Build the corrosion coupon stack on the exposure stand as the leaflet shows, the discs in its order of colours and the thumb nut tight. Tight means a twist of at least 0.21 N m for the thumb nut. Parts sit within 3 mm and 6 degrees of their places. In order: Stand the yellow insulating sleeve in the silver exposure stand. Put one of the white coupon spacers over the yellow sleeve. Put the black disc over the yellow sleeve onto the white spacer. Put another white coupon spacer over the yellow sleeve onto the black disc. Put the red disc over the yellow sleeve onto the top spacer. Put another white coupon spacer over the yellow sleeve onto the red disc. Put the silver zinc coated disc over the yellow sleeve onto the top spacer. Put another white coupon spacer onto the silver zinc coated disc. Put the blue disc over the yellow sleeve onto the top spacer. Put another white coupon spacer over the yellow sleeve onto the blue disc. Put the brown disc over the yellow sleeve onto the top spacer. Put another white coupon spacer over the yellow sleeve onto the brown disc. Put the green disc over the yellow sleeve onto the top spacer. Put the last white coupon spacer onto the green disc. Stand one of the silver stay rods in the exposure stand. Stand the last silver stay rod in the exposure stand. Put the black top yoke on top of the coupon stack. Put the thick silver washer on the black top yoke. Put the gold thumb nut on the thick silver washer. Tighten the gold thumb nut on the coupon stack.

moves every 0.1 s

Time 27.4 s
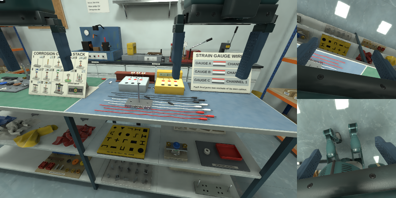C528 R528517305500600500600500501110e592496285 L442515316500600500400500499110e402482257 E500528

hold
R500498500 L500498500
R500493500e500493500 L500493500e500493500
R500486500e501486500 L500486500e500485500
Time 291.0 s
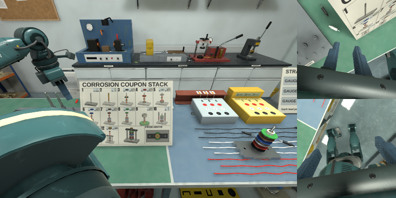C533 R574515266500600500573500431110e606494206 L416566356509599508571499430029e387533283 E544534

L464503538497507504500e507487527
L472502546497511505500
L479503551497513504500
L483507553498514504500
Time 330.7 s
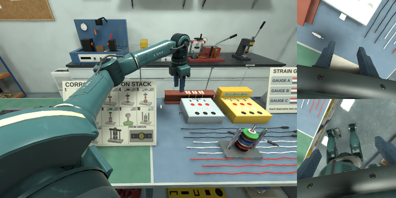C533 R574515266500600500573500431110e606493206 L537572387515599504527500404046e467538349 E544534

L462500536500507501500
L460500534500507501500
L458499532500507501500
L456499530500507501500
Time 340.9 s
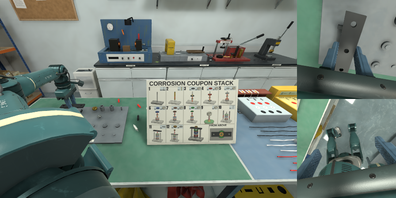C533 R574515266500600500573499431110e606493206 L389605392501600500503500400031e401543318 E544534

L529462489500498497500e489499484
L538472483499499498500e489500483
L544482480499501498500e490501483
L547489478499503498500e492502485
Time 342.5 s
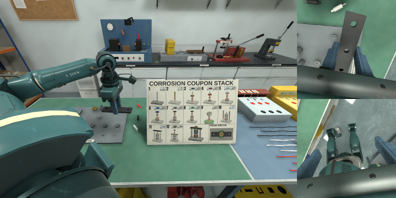C533 R574515266500600500573499431110e606493206 L469584354506600499488500401031e401542318 E544534

L548495479500503500500
L549495480
L549495481
L550496483500500500500e541491530
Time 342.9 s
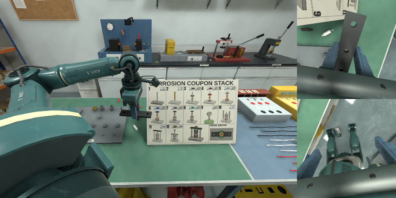C533 R574515266500600500573499431110e606493206 L491582345505600499485500401031e415540333 E544534

L550497485500499500500
L551497487500498501500
L551498488500497501500
L552498489501496501500
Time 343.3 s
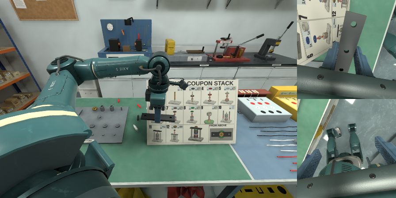C533 R574515266500600500573499431110e606493206 L514581339503600499488499401031e437536345 E544534

L551498490501496501500
L551497490500496501500
L552497490500496501500
L552496491501497501500e554491499
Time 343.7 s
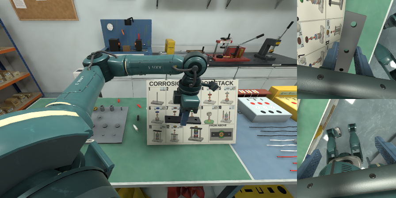C533 R574515266500600500573499431110e606493206 L537580335501600499495499400031e463534349 E544534

L551495491501497500500e553489494
L551493491e550494491
L552492491500499500500e550495487
L552494491500499500500
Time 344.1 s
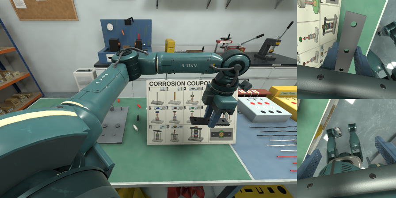C533 R574515266500600500573499431110e606493206 L560577331500600499498499400031e487530345 E544534

L552496491
L549498491
L545500492
L535501495
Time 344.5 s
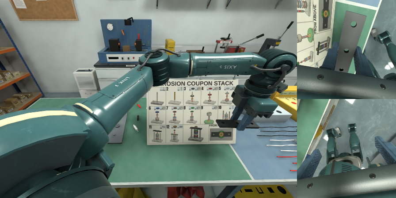C533 R574515266500600500573499431110e606493206 L581576326499600499499499400031e507530335 E544534

L523501497
L511500500
L503500501
hold
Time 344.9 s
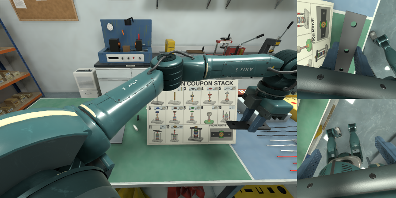C533 R574515266500600500573499431110e606493206 L588576325500600500498500400031e513530330 E544534

hold
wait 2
B502498500
B506494500
B511490500
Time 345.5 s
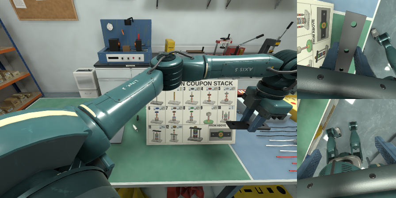C533 R574515266500600500573499431110e607493206 L588576326500600500498500400031e514530331 E544534

B515486500
B518482500
B521478500
B525475500
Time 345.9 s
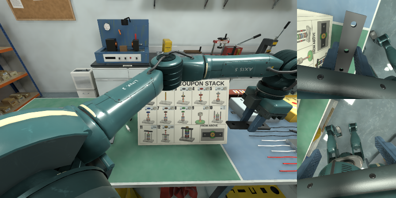C533 R574515266500600500573499431110e606493206 L588576326500600500498500400031e513530331 E544534

B528472500
B531470500
B533468500
B535466500
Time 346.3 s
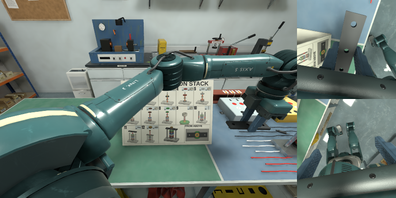C533 R574515266500600500573499431110e606493206 L588576326500600500498500400031e513530331 E544534

B536464500
B537463500
B538463500
B538463500
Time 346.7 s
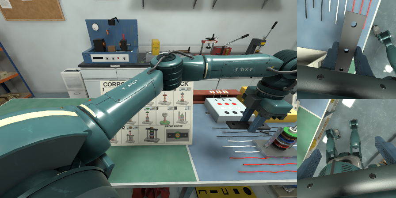C533 R574515266500600500573500431110e606493207 L588576326500600500498500400031e513530331 E544534

B538463500
B537465500
B535466500
B533467500
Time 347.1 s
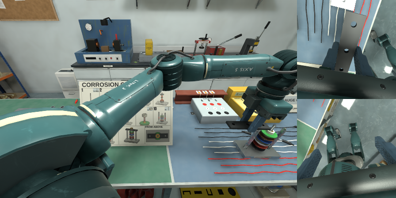C533 R574515266500600500573500431110e606493206 L588577325500600500498500400031e513530330 E544534

B531469500
B528472500
B525475500
B522479500
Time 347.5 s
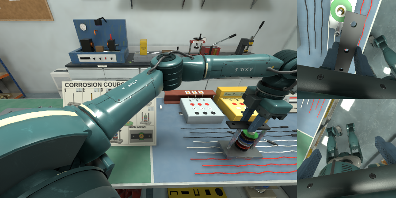C533 R574515266500600500573500431110e606493206 L588577326500600500498500400031e513530331 E544534

B519482500
B515485500
B511489500
B507494500
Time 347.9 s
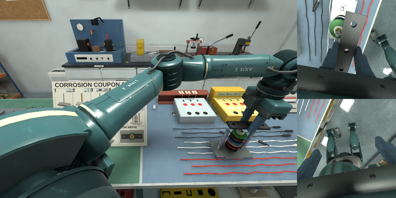C533 R574515266500600500573500431110e606493206 L588577326500600500498500400031e513530331 E544534

hold
hold
hold
hold
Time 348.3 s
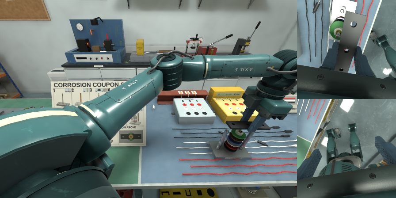C533 R574515266500600500573500431110e606493206 L588576326500600500498500400031e513530331 E544534

hold
hold
hold
L501503503
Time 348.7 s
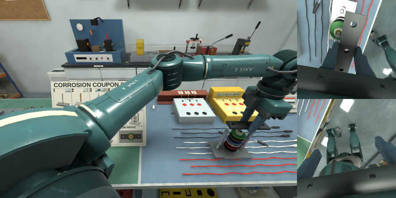C533 R574515266500600500573500431110e606493206 L588577326500600500498500400031e513530331 E544534

L503506507
L504507510
L504508510
L503508509
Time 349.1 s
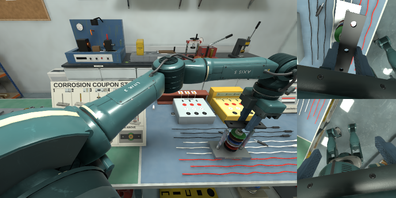C533 R574515266500600500573500431110e606493206 L589580330500600500498500400031e514531330 E544534

L502507507
L501504503
hold
hold
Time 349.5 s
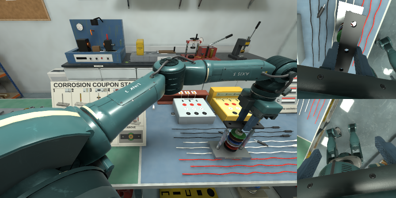C533 R574515266500600500573500431110e606493206 L590581331500600500498500400031e515533330 E544534

hold
L500500500
L500502500
L500504500
L500506500
L500508500
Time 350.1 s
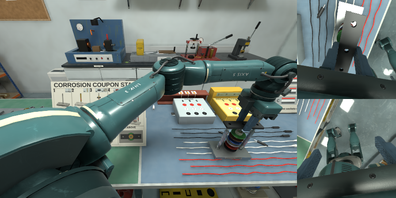C533 R574515266500600500573500431110e606493207 L590582331501600500498500400031e515533330 E544534

L500500500
hold
hold
hold
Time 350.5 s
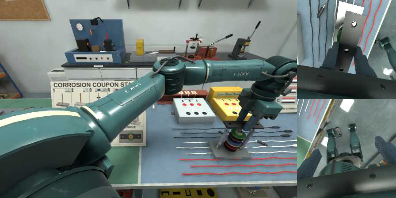C533 R574515266500600500573500431110e606493206 L590582331500600500498500400031e515533330 E544534

hold
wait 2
L501500500
L502501500
L501503500
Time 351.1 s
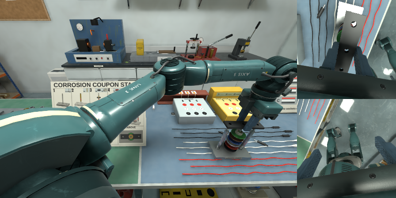C533 R574515266500600500573500431110e606493206 L590582331500600500498500400031e515533329 E544534

L500505500
L500506500
L500505500
L500505500
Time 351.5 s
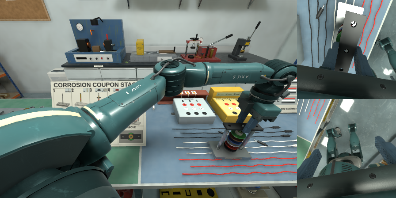C533 R574515266500600500573500431110e606493206 L590584331500600500498500400031e515534329 E544534

L500505500
L500505500
L500505500
L500506500
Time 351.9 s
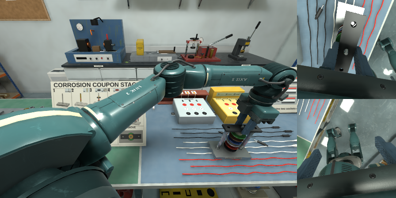C533 R574515266500600500573500431110e606493206 L590587331500600500498500400031e515535330 E544534

L500506500
L500505500
L500505500
L500505500
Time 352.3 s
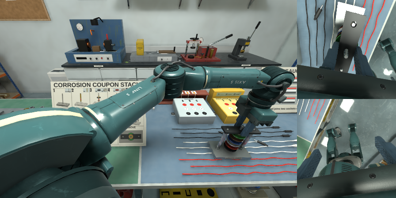C533 R574515266500600500573500431110e606493206 L590589331500600500498500400031e515536330 E544534

L499505500
hold
L500500501
hold
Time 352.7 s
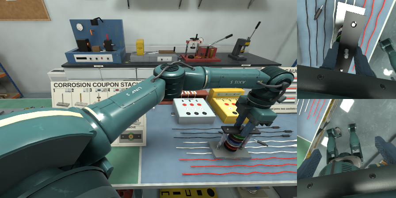C533 R574515266500600500573500431110e606493206 L590589331500600500498500400031e515536330 E544534

hold
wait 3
L499500500
L498499500
L498499500
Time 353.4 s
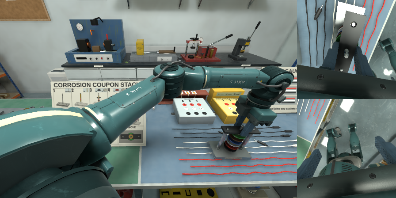C533 R574515266500600500573500431110e606493206 L590589331500600500498500400031e515536330 E544534

L498501500
L497503500
L497504500
L499500500
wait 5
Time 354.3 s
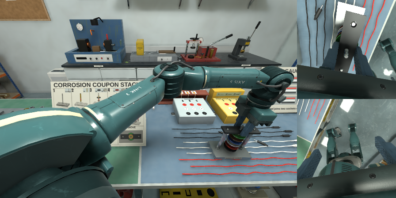C533 R574515266500600500573500431110e606493206 L590589331501600500498500400031e515536330 E544534

L497499500
L496499501
hold
L496500501
L496502501
L499499500500500500500
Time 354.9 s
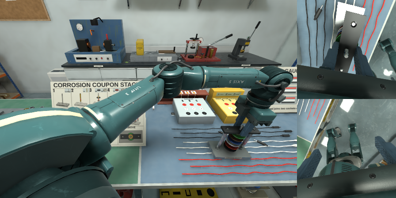C533 R574515266500600500573500431110e606493206 L590589331501600500498500400031e514536331 E544534

hold
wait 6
L499499501
L499500501
L499502501
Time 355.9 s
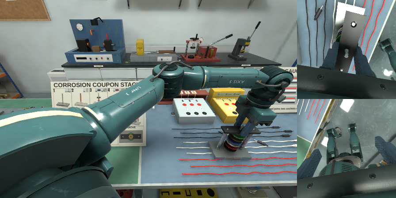C533 R574515266500600500573500431110e606493206 L590589331501600500498500400031e514536330 E544534

L499504501
L499505501
hold
L500500501
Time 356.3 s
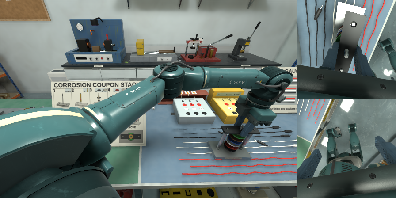C533 R574515266500600500573500431110e606493207 L590589331501600500498500400031e515536330 E544534

hold
hold
L499500500
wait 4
L500500500
L500501500
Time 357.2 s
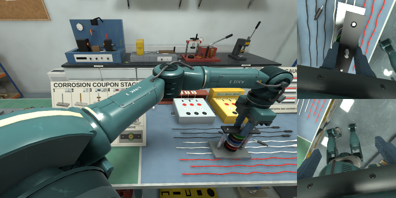C533 R574515266500600500573500431110e606493206 L590589331501600500498500400031e514536330 E544534

L500503500
L500505500
L500506500
L500500501
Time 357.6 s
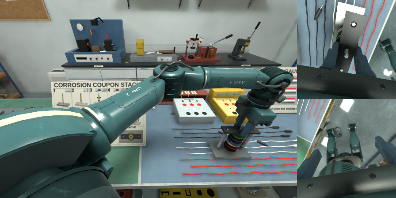C533 R574515266500600500573500431110e606493207 L590589331501600500498500400031e515536330 E544534

hold
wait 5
L501500500
hold
L501501500
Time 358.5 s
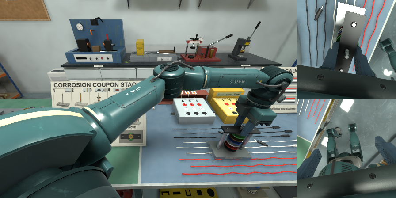C533 R574515266500600500573500431110e606493206 L590589331501600500498500400031e515536330 E544534

L501503500
L500504500
L500506500
hold
L501500500
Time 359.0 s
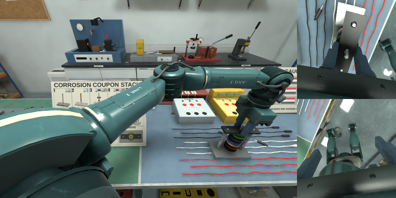C533 R574515266500600500573500431110e606493207 L591589332501600500498500400031e515536330 E544534

hold
hold
hold
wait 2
L499500501
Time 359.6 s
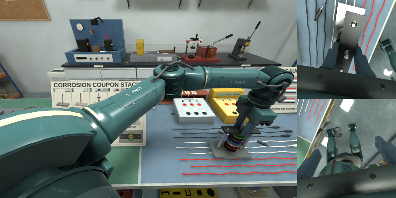C533 R574515266500600500573500431110e606493206 L590589331501600500498500400031e515536330 E544534

L498499501
hold
L499502500
L499504500
L499505500
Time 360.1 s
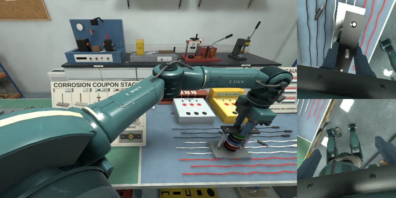C533 R574515266500600500573500431110e606493207 L590589332501600500498500400031e514536330 E544534

L499506501
L499500501
hold
hold
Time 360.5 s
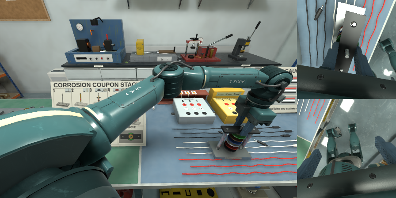C533 R574515266500600500573500431110e606493206 L590589331501600500498500400031e514536330 E544534

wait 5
L499502501
L499504501
L499506501
hold
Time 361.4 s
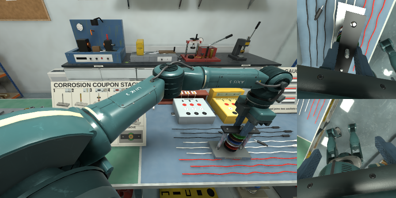C533 R574515266500600500573500431110e606493207 L590589332501600500498500400031e515536330 E544534

L499500501
hold
hold
hold
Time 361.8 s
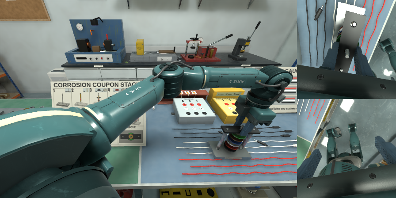C533 R574515266500600500573500431110e606493206 L590589332501600500498500400031e514536330 E544534

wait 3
L500499500
L500500500
L500501500
L500503500
L500505500
hold
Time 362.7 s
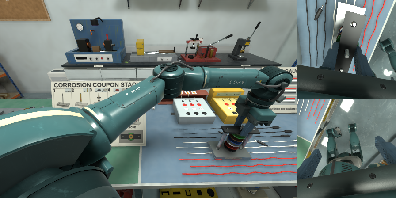C533 R574515266500600500573500431110e606493207 L590589332501600500498500400031e515536330 E544534

L500500500
hold
hold
hold
